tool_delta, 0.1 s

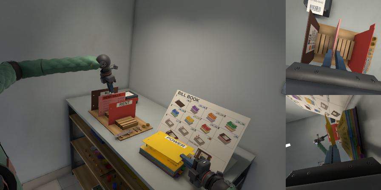R 232 520 629, -52 4 85, 2 100 -3, 1. L -168 422 1116, 23 95 21, 65 1 -76, 14. Base. Camera 605, 4 36 93, 99 -10 0

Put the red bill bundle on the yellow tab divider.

R498505507499500500499 L500500519 B500500500
